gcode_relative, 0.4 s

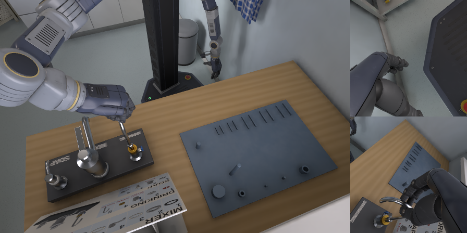R 475 -496 1069, 0 0 -100, 21 98 0, 5, tips 15 36 125, 24 56 125, 7 56 126, -11 43 56, -22 42 51. L 82 239 436, -49 0 -87, -87 0 49, 96, tips 15 12 123, 21 -106 124, 4 -106 125, -13 -107 122, -28 -104 102. Base. Camera 770 -523 1505, -41 28 -86, 57 82 0

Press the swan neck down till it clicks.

T1 G91 G1 X0.9 Y0.7 Z-4.4 A0.0 B0.0 C0.0 S0.0
